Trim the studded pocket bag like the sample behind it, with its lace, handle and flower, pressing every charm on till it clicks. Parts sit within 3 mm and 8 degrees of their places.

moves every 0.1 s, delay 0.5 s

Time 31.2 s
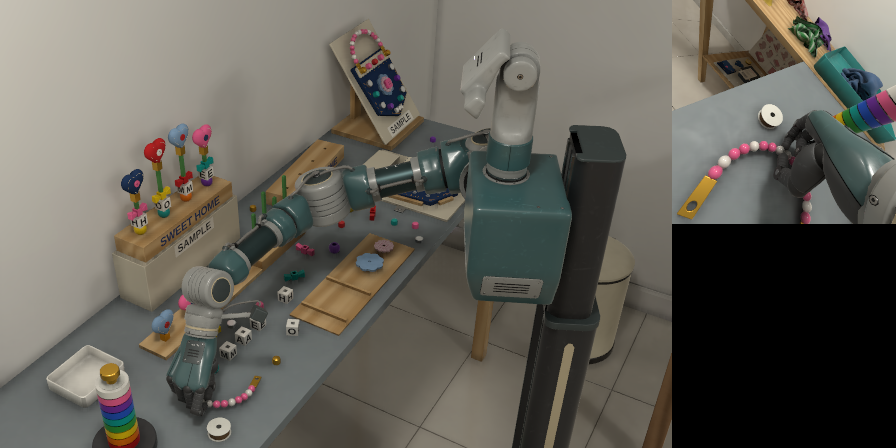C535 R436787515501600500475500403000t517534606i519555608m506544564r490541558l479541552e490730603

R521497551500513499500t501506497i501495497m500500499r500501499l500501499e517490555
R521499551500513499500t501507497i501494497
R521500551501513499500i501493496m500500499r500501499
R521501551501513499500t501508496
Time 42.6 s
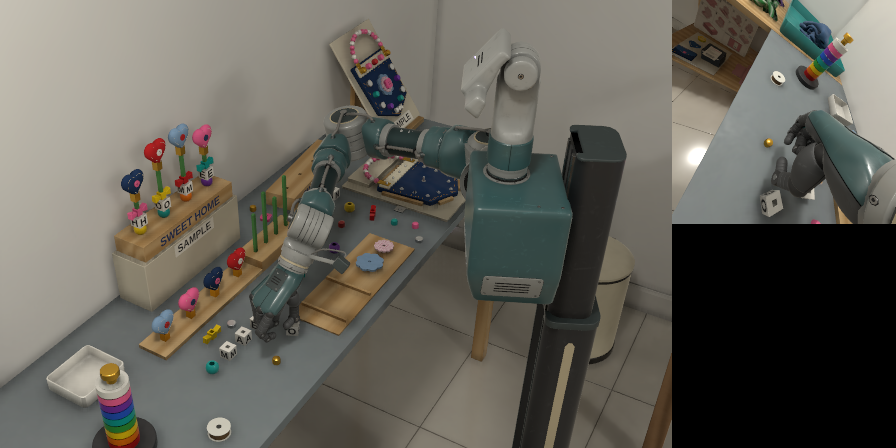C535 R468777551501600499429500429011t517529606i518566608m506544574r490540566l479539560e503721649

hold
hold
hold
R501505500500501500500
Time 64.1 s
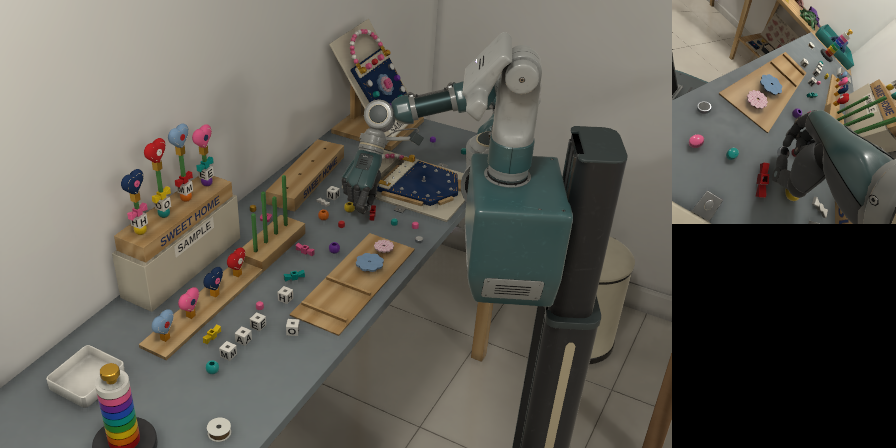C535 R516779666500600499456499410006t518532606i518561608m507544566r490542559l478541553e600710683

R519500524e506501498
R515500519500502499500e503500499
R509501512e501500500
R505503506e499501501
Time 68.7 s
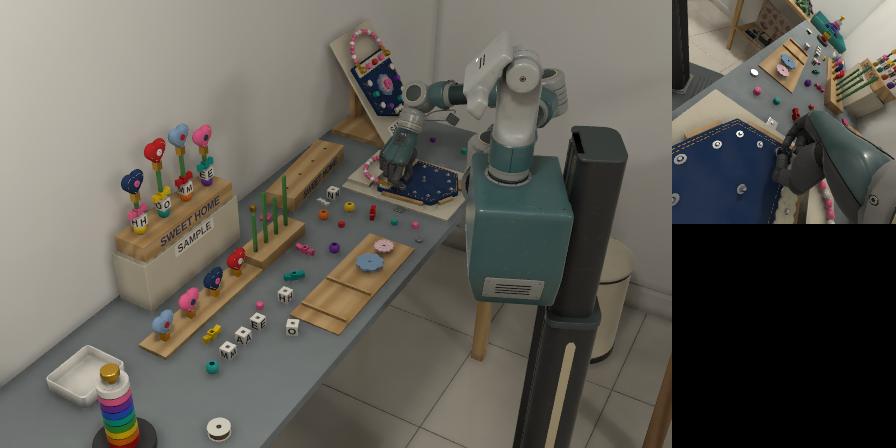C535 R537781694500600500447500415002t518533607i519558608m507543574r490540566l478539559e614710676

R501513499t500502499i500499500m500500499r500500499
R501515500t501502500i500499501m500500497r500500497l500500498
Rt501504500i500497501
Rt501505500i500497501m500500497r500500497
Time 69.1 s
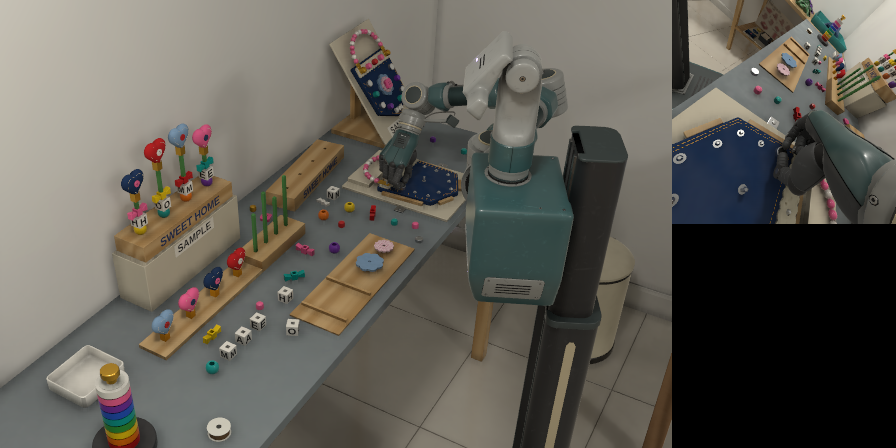C535 R537782694500600500447500415000t518536607i519557608m507543574r490540566l478539559e614710676

Rt501505500i500497501m500500497r500500497l501501498
Rm500500497l501501498
Rm500500497r500500497l500501498
R501511501t501504501l500500498
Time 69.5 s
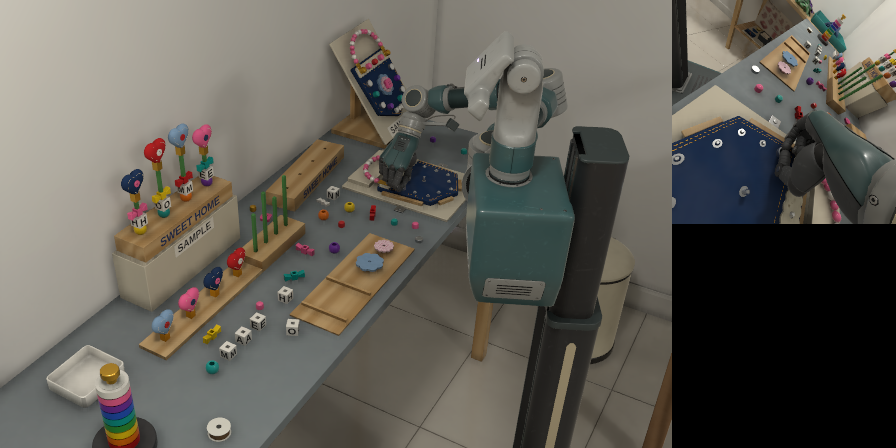C535 R537784694499600500447499415000t518538602i520552603m507543572r490540565l479539558e613710677

R501504501t501501502i500500503m500500501r499500500l500499500
R501497500t500497504i499505505m500499503r500501503l500500502
R497490495501502500500t500489505i498513505m500500507r500500504l500499506
R491484486501505500500t500489504i498514504m500501506
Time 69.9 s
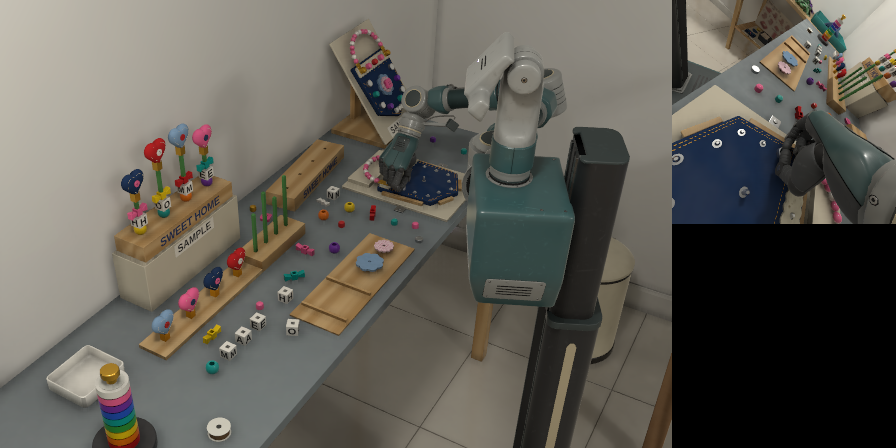C535 R537784694499600500447499415000t518540602i520552602m507543568r490540561l479540555e613711677

R481485472500508500500t500492502i499509501r500500502
R473491461500511500500t500497500i499503500r500500502
R469497456500514500500i500500499r500500502e499499501
R469499455500515500500r500500502
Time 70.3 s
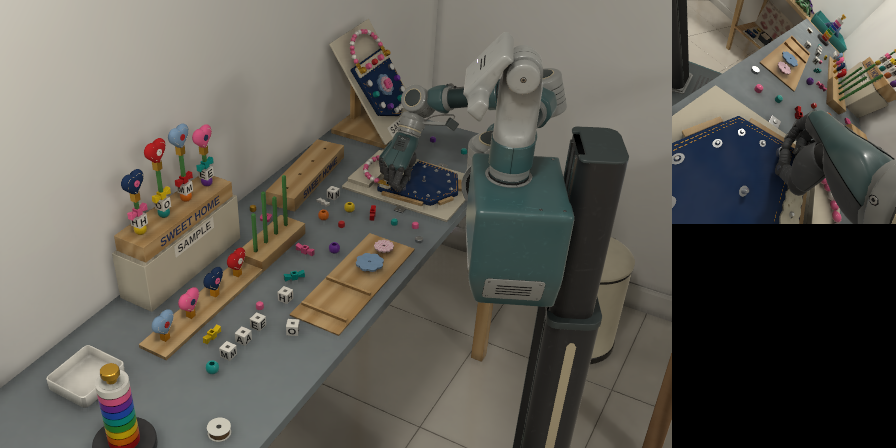C535 R537784694500600499447499415000t518540604i520553605m507543568r490540560l479540554e613711677

R468499455500514500500
R468499455500514500500
R468499455500515501500
R469500455500515501500
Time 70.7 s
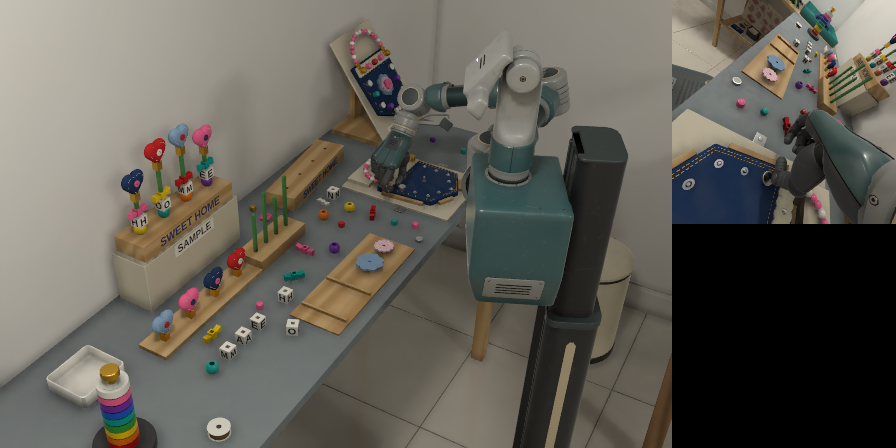C535 R530779684500600500438500421011t518529607i518566608m507544574r490540564l478539559e615709676

R469500455500514501500e469503511
R468500455499514500500
R468499455499515500500
R468499455500515500500
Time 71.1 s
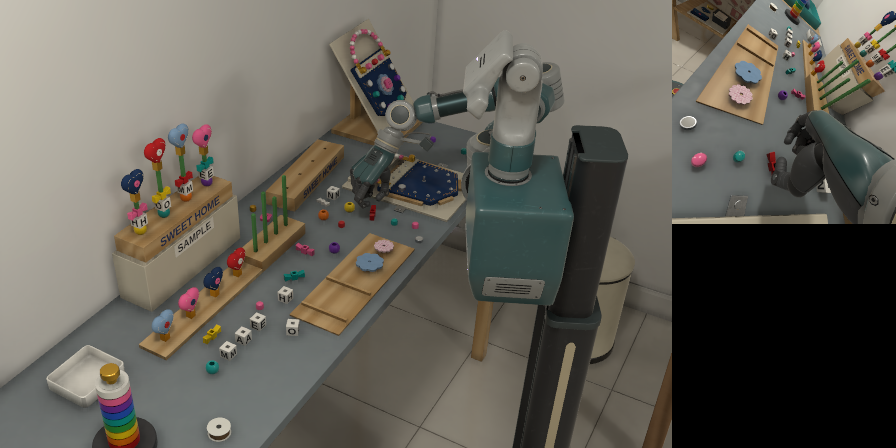C535 R518779668501600500425501434011t518529607i518566607m507544574r490540566l478539560e611707678

R469499455500515501500
R468499455500515501500
R468500455500515501500
R468500456500515500500
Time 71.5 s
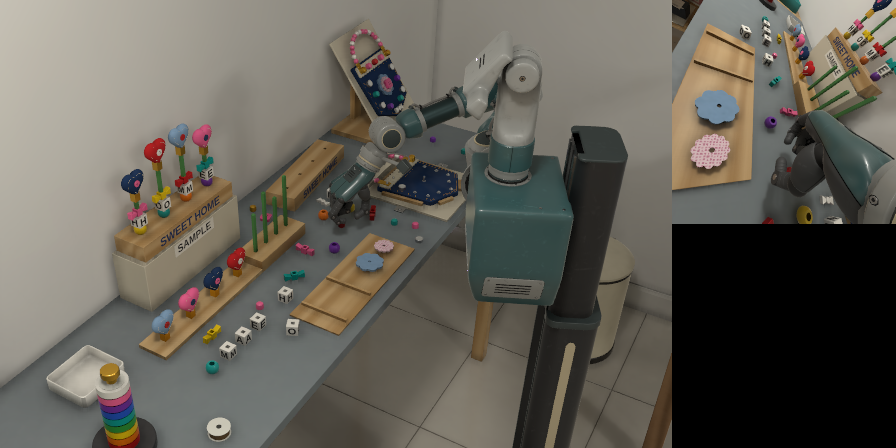C535 R502779648500600500412500453011t518529607i518566607m507544574r490540566l478539560e598707683

R469500456500515500500e430513485
R469499455500515501500e430509479
R469499455500515501500e432512471
R469500456500515500500e436511466
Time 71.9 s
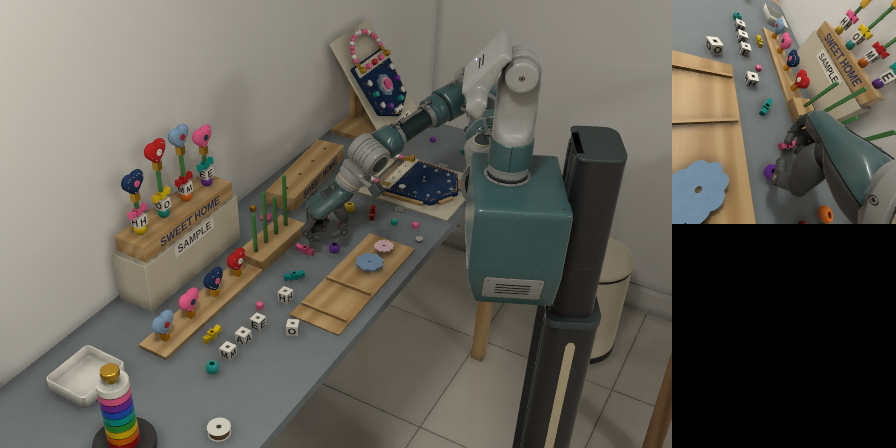C535 R488779629500600500404500472011t518529607i518566607m507544574r490540566l478539560e575712687

R471501458500514500500
R474501461500512500500
R479504467500510500500
R483505474500508501500
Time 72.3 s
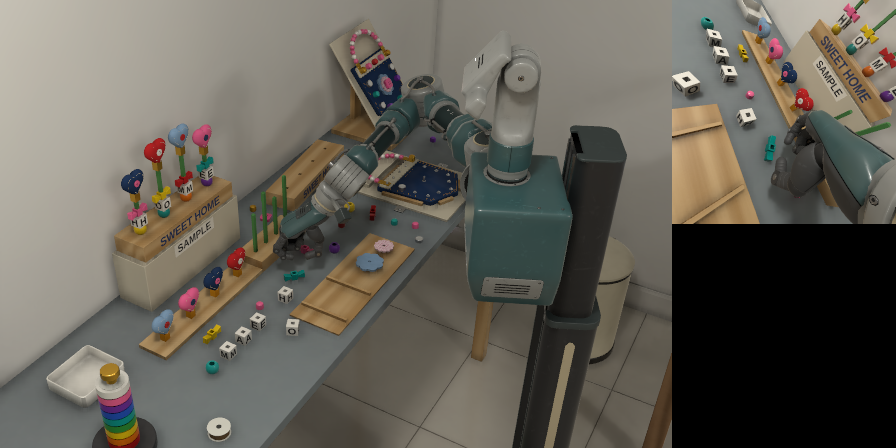C535 R474779611500600500400500493011t518529607i518566607m507544574r490540566l478539560e545718682

R490507484500505501500
R495508492
R499506497501501500500
hold
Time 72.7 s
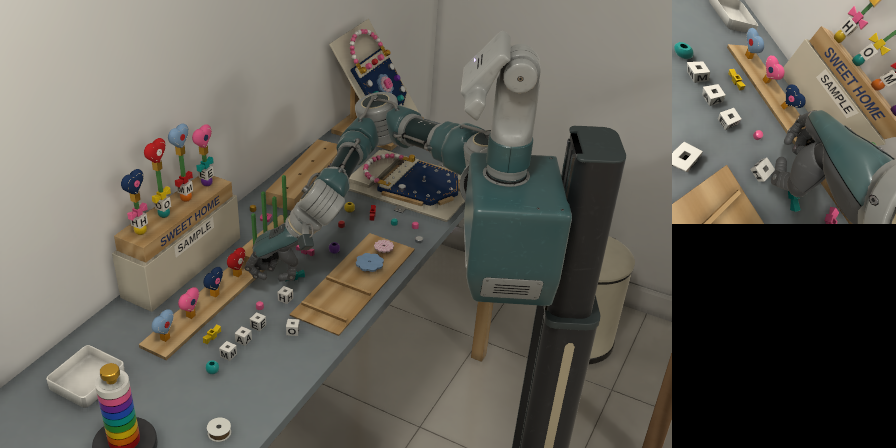C535 R461779593501600499401501513011t518529607i518566607m507544574r490540566l478539560e520722667

hold
hold
hold
hold
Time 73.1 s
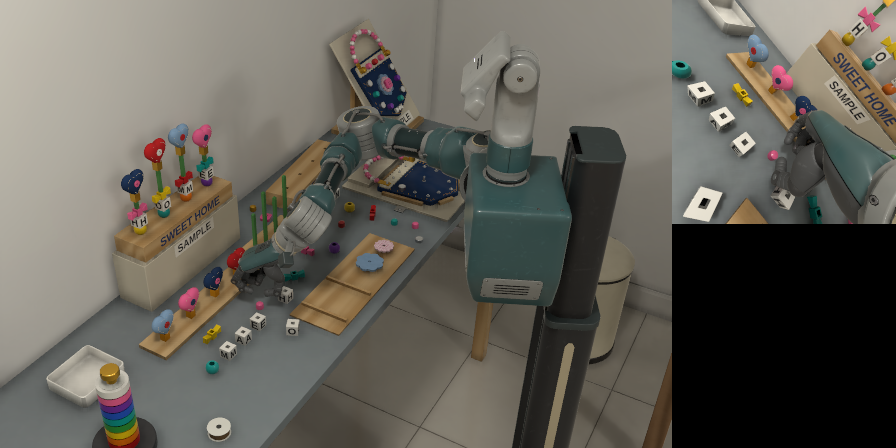C535 R456782586501600499402501521011t518529607i518566607m507544574r490540566l478539560e512726659

hold
R502500500
hold
R501500499
hold
R501500498
R501505498499500500500
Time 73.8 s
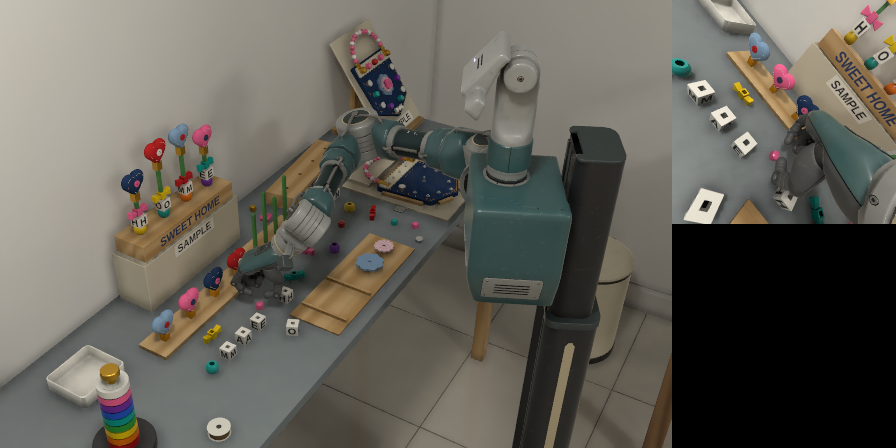C535 R456783586501600500402501522011t518529607i518566607m507544574r490540566l478539560e511726659

R501511498
R501513498
R501512498
R500509499500500501500e501502501
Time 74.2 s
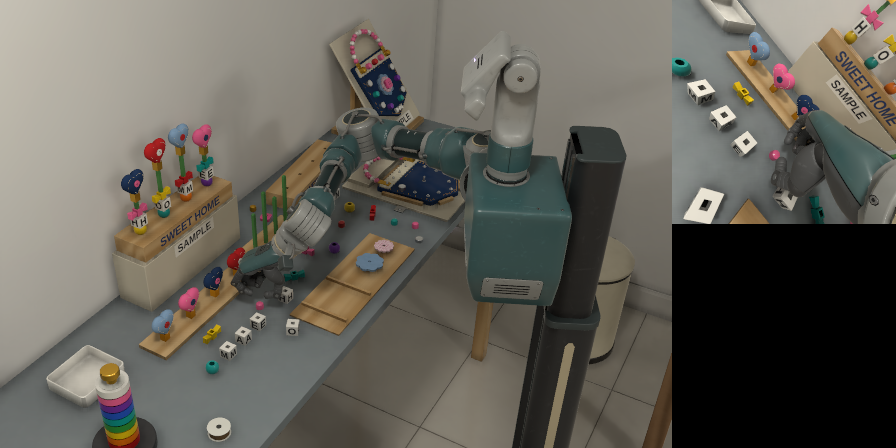C535 R456783586501600500402501522011t518529607i518566607m507544574r490540566l478539560e511726659

R500507499
hold
R501501499
hold
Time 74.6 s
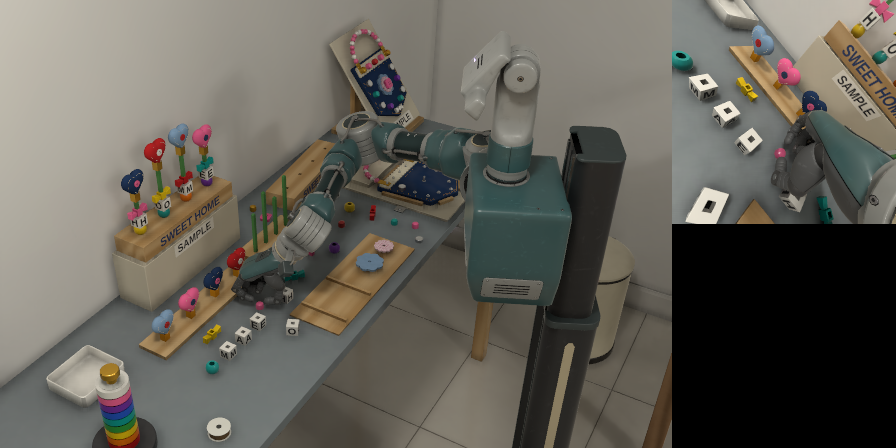C535 R456787585501600499402501522011t518529607i518566607m507544574r490540566l478539560e512728658

Rt500505500i500496501
hold
Ri500495500
Ri501494500
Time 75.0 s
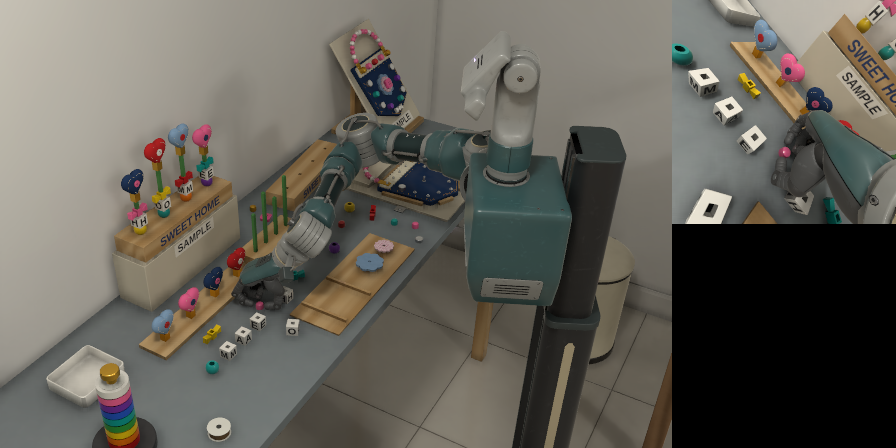C535 R456790585500600499402500522011t518529607i518566607m507544574r490540566l478539560e512729658

Ri501497500
Rt500499499i500498499
Rt500502497i500497497m500500498r500500498l501500498
Rt501504497i501496497m500500497r500500497
Rm500500497r500500497l501500497
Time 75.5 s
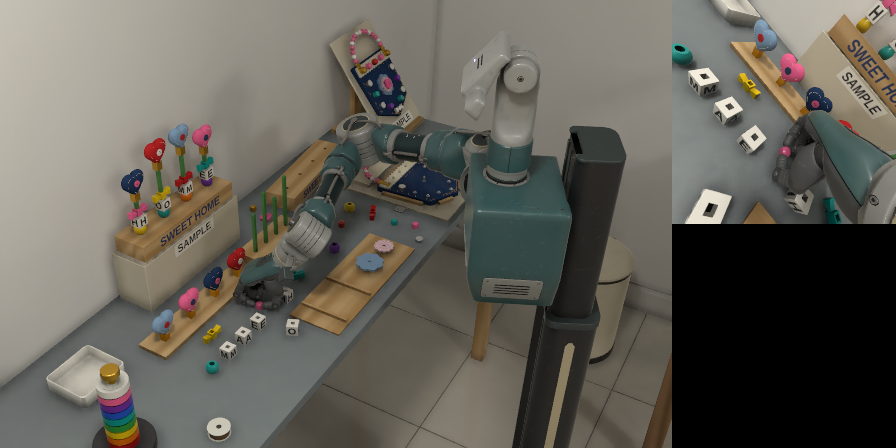C535 R456790585500600499402500522005t518533607i518561608m507544574r490540566l478539560e512729658

Rt500505498i501494497m500500497r500500497
Rt500504499i501494498m500500497r500500497l501500498
Rt499502499i500496499m500500497r500500497l500500498
R501496499m500500497l500500498
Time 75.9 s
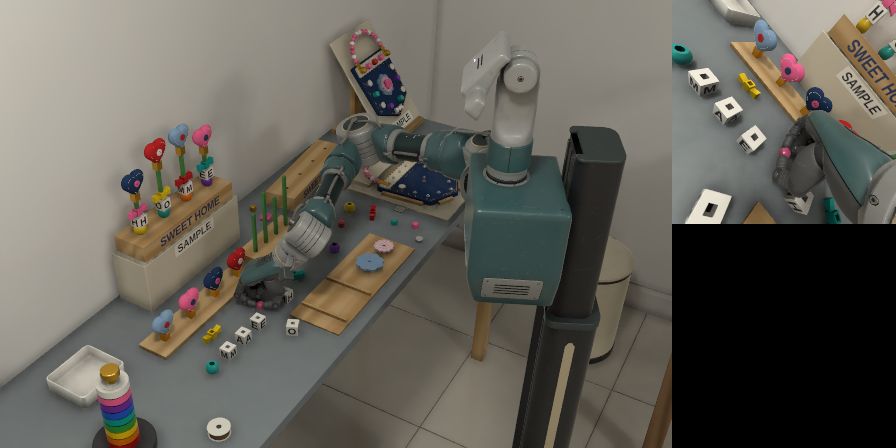C535 R456790585500600499402500522005t517532606i518560608m507544573r490540565l479539559e512729658

R501490499t500502499r500501498l500501498
R501481499l500501499
R501473499
R500469499
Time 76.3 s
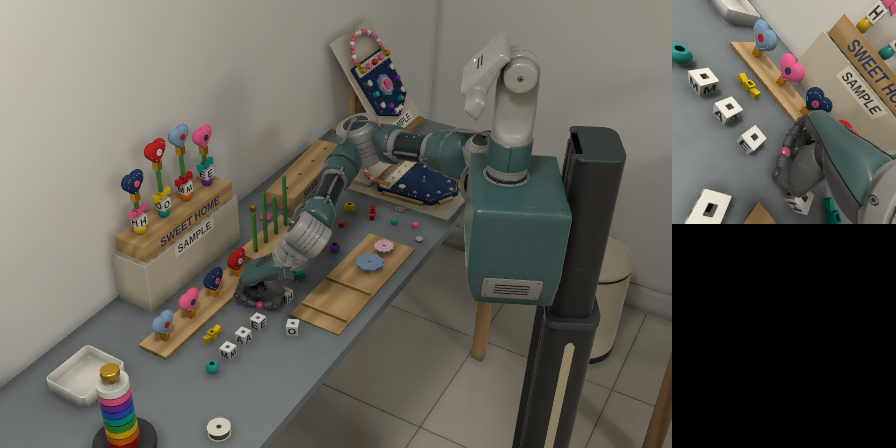C535 R456790585500600499402500522004t518533606i519560608m507544569r490540561l479539556e512729658

R501471499e498485501
R501478499e499487502
R501488499e499492500
hold
